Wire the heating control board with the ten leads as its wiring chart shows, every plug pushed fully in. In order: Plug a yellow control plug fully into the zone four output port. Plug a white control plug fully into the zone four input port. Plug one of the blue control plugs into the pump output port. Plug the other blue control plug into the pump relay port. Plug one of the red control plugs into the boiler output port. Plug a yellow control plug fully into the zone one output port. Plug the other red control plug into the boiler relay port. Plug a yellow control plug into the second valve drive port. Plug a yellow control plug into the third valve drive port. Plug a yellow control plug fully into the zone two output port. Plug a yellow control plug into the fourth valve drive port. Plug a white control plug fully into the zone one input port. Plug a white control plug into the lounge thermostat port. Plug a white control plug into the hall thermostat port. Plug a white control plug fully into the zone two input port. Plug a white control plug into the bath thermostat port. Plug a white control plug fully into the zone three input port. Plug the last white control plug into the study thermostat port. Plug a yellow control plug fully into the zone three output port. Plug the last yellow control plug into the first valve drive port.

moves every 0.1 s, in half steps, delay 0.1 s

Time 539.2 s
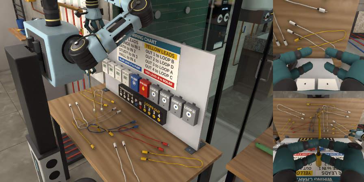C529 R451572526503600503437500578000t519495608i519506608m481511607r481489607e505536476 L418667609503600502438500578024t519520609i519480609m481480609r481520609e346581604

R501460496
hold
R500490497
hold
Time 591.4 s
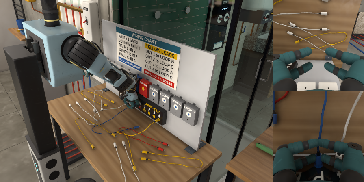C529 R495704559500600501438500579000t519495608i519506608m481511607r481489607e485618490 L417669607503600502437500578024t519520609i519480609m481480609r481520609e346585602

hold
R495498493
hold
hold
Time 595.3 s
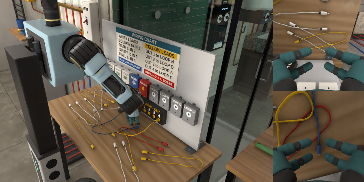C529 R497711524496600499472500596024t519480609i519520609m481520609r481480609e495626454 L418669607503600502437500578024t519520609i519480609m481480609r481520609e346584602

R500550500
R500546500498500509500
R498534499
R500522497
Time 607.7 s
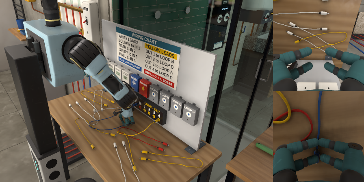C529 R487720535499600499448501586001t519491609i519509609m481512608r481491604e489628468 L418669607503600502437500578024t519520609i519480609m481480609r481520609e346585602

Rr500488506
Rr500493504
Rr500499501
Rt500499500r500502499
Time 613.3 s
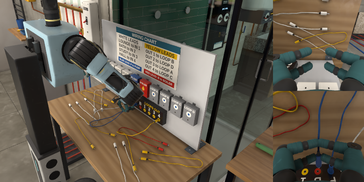C529 R486695543501600501440500580000t519495607i519505607m481511608r481489608e496623467 L418669607503600502437500578024t519520609i519480609m481480609r481520609e346585602

R473358586493496509500
R492398571493496509500
R515448555493498509500
R527484537494500508500
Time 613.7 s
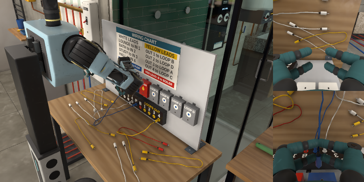C529 R483675556496600497438500579000t519495607i519505607m481511608r481489608e496617480 L418669607503600502437500578024t519520609i519480609m481480609r481520609e346585602

R525500523495500506500
R516500512496500505500t500511491
hold
hold
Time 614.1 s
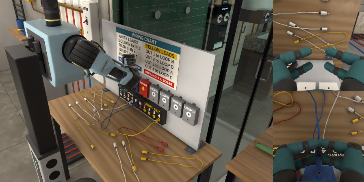C529 R486675560492599493438501579000t519495607i519505607m481511608r481489608e494613487 L418669607503600502437500578024t519520609i519480609m481480609r481520609e346585602

hold
hold
hold
hold
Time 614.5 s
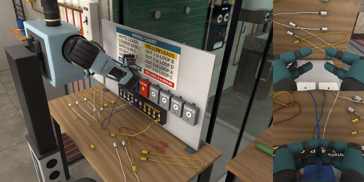C529 R486675560492599493438501579000t519495607i519505607m481511608r481489608e494613487 L418669607503600502437500578024t519520609i519480609m481480609r481520609e345584602

hold
R502502497505500494500
R502502497510500490500
R502504497514500486500
R502504497514500486500
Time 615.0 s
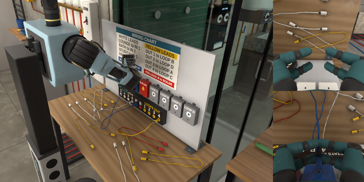C529 R487675561495600496438500579000t519495607i519505607m481511608r481489608e494614487 L418669607503600502437500578024t519520609i519480609m481480609r481520609e346584602

hold
hold
hold
hold
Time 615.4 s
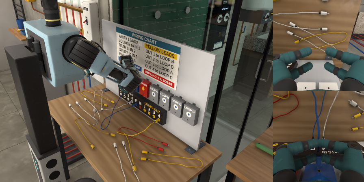C529 R487676561501600501438500579000t519495607i519505607m481511608r481489608e495615484 L418669607503600502437500578024t519520609i519480609m481480609r481520609e345584602

R497498495501500498500
R492498491
R483502483502500497500
R472506475504500495500
R462514467e503512477
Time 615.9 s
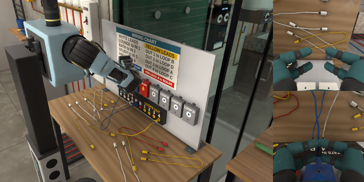C529 R486676560502600502438500579000t519495607i519505607m481511608r481489608e495615483 L418669607503600502437500578024t519520609i519480609m481480609r481520609e346584602

R457520461
R462520467
R472518475
R483510483
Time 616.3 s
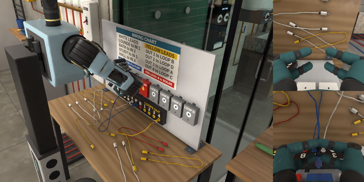C529 R480679555504600503438500579000t519495607i519505607m481511608r481489608e496618479 L418669607503600502437500578024t519520609i519480609m481480609r481520609e346584602

hold
hold
hold
hold
R504490501498500503500
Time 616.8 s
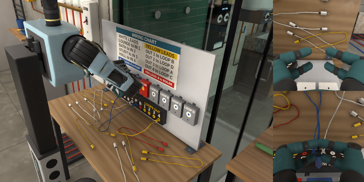C529 R478680553503600503438500579000t519495607i519505607m481511608r481489608e495619478 L418669607503600502437500578024t519520609i519480609m481480609r481520609e346584602

R509480505495500506500
R519464515494498508500
R528458522493498509500
R536468529493498509500
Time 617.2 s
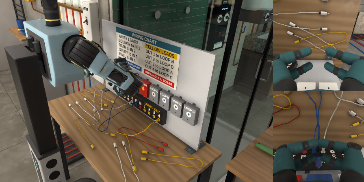C529 R480676555500600500438500578000t519495607i519505607m481511608r481489608e496617479 L418669607503600502437500578024t519520609i519480609m481480609r481520609e346584602

R539486528493500509500
R531498522493500509500
R523502516494502508500
R512502507495502506500
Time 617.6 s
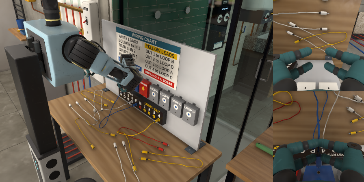C529 R485674559495600496438500578000t519495607i519505607m481511608r481489608e495614485 L418669607503600502437500578024t519520609i519480609m481480609r481520609e346584602

hold
hold
hold
hold
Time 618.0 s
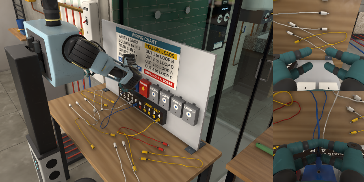C529 R486674560493600494438500579000t519495607i519505607m481511608r481489608e494613487 L418669607503600502437500578024t519520609i519480609m481480609r481520609e346584602

hold
R500500497504498495500
R502502497507498491500
R502504497511498486500
R502506497511500486500
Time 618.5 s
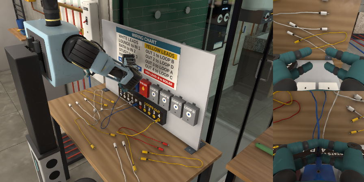C529 R486675560495600495438500578000t519495607i519505607m481511608r481489608e495613486 L418669607503600502437500578024t519520609i519480609m481480609r481520609e346584602

R500504497509500489500
hold
hold
hold
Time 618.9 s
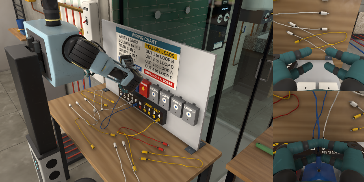C529 R487675561501600500438501578000t519495607i519505607m481511608r481489608e495614484 L418669607503600502437500578024t519520609i519480609m481480609r481520609e346584602

hold
R500496497498500506500
R500494497494502511500
R500492497492502514500
R498492496489502514500
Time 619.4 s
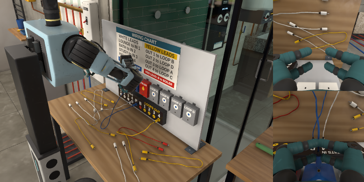C529 R487675561499600499438500578000t519495607i519505607m481511608r481489608e495614485 L418669607503600502437500578024t519520609i519480609m481480609r481520609e346584602

hold
R497494498495500506500
R500496497
hold
